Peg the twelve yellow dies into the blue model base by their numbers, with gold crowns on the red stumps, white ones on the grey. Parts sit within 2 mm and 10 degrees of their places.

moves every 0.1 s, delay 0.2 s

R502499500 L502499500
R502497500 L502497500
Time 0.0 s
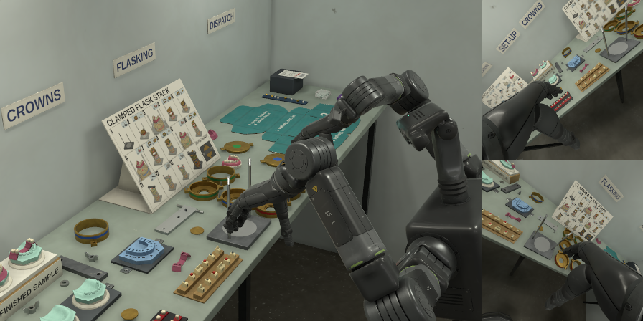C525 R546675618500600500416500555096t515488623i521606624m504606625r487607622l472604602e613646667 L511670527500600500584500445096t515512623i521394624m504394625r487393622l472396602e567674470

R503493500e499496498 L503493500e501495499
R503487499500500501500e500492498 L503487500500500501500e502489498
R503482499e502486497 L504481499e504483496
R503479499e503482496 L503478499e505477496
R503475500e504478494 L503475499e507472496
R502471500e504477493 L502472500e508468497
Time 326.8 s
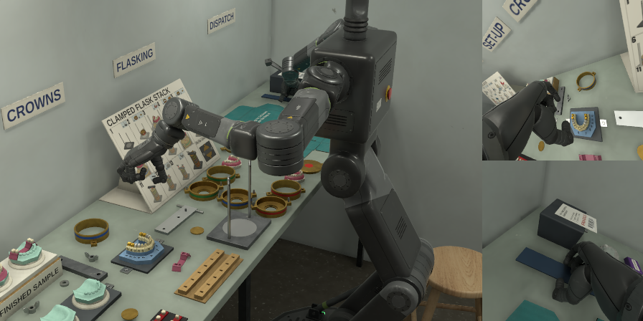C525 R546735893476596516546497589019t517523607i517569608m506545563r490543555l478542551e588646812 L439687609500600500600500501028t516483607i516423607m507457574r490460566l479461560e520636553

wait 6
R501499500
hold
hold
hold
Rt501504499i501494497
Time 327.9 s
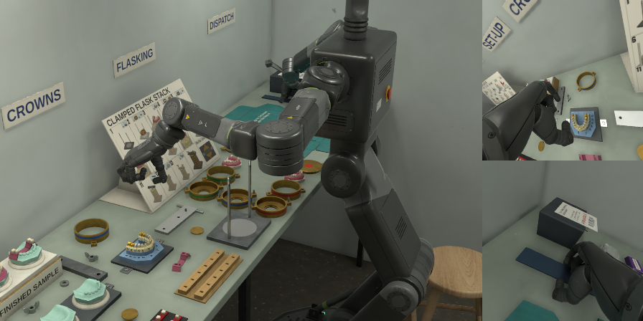C525 R547735893476596516546497589019t517523607i517569608m506545563r490543555l478542551e588646812 L439687609500600500600500501028t516483607i516423607m507457574r490460566l479461560e520636553

Rt500501500i500498499
Rt500499500i500501500
Ri500502500
Rt500498500i500503500
Rt499495500i499507500m500499504r500499502l500499501
Rm500499506r500498506l501498505
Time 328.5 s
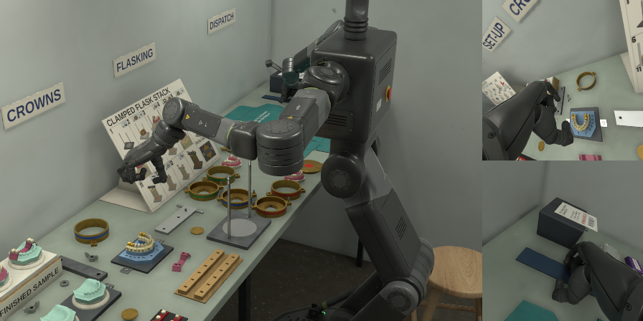C525 R547735893476596516546497589020t517522607i517570608m506545563r490543555l478542551e588646812 L439687609500600500600500501028t516483607i516423607m507457574r490460566l479461560e520636553

Rt499497499m500500507r500498504l500498504
Rm500500506r499500505l501498504
Rm500500505r500499504l500499505
Rm500500504r500499505
hold
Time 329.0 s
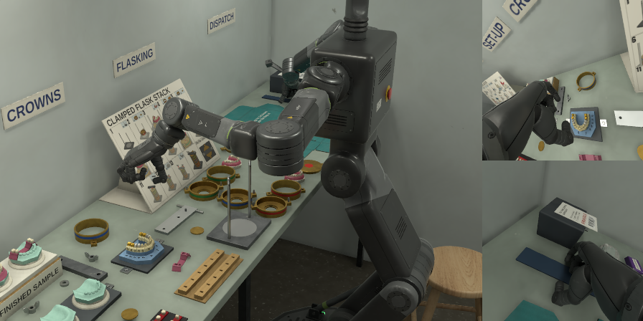C525 R547735893476596516546497589028t516518606i516577608m506544571r490541561l479539555e588646812 L439687609500600500600500501028t516483607i516423607m507457574r490460566l479461560e520636553

Rr500500502
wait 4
R500495499
R500489499
R500478500
R500467500
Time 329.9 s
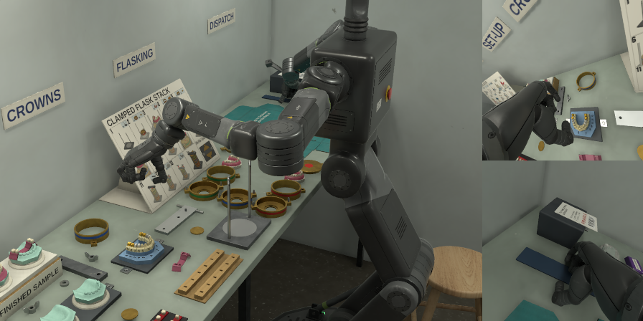C525 R546735892476596516546497589028t516518606i516577608m506544574r490540566l478539559e588646812 L439687609500600500600500501028t516483607i516423607m507457574r490460566l479461560e520636553

R501452498
R503442495
R509440485
R515449473
R520465465
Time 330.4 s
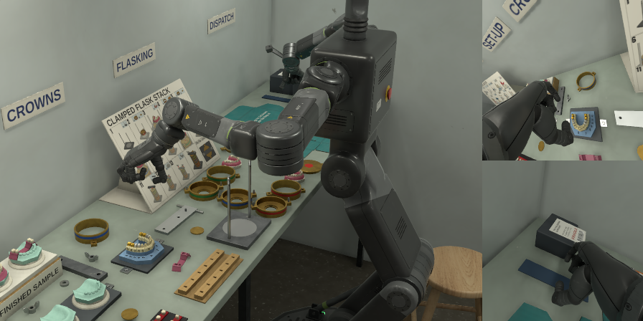C525 R547717892476596516546497588028t516518606i516577608m506544574r490540566l478539559e598636813 L439687609500600500600500501028t516483607i516423607m507457574r490460566l479461560e520636553

R520478463
R516489470499501500500
R510495480
R504498490499500500500
hold
